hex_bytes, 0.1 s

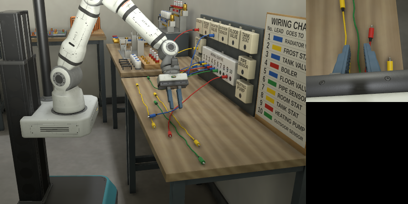R 89 430 1171, 13 82 -56, -97 0 -22, 23. Base. Camera 526, 0 33 94, 100 0 0

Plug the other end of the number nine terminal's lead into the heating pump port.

82886D8AF7A97FD881CAD800800800
